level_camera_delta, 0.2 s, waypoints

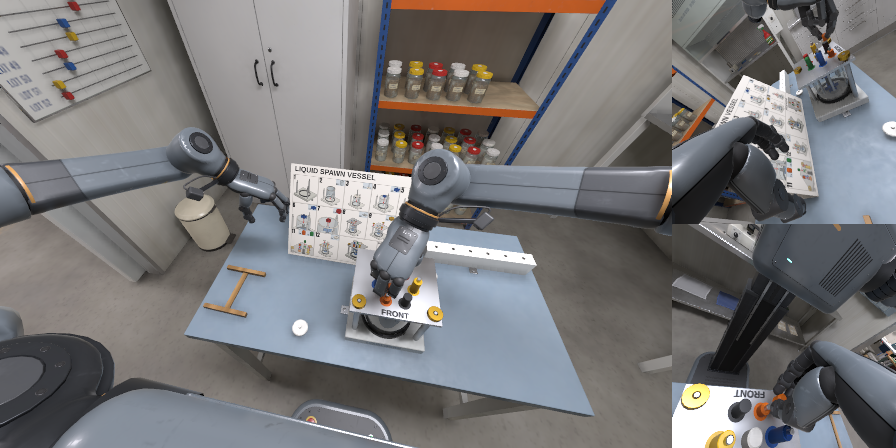R 110 421 215, -2 100 -1, -64 -2 -77, 6, tips 17 32 123, 24 54 125, 6 55 125, -14 43 56. L -182 448 428, 0 100 0, -99 0 -17, 62, tips 17 -7 124, 27 -86 125, 6 -86 125, -13 -40 66. Base. Head 10 48. Camera 671, 0 74 67, 100 0 0

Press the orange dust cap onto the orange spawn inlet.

R500515500501500501494t500513496i500494498m500492496r500500500 L500500500500500500501t500500500i500500500m500500500r500500499 B500500500
